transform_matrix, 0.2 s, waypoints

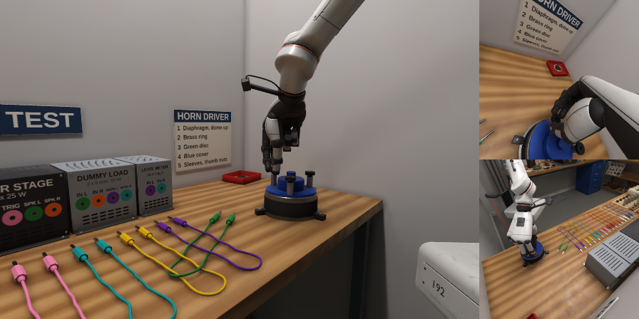R 356 -468 917, -1 0 -100, 12 -99 0, 17, tips 20 46 176, 34 84 178, 9 85 177, -14 60 80, -31 59 73. Base. Camera 422 260 1038, 4 -99 -14, -100 -4 0
matrix: 0.993 0.117 -0.007 0.356 0.117 -0.993 0.004 -0.468 -0.006 -0.005 -1.000 0.917; gripper: 0.017; thumb: 0.020 0.046 0.176; index: 0.034 0.084 0.178; middle: 0.009 0.085 0.177; ring: -0.014 0.060 0.080; little: -0.031 0.059 0.073
base: 0.000 0.000 0.000

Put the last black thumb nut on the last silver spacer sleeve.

matrix: 0.995 -0.100 -0.006 0.356 -0.100 -0.995 0.006 -0.469 -0.006 -0.006 -1.000 0.917; gripper: 0.002; thumb: 0.023 0.057 0.173; index: 0.032 0.077 0.176; middle: 0.009 0.082 0.176; ring: -0.015 0.061 0.079; little: -0.030 0.059 0.073
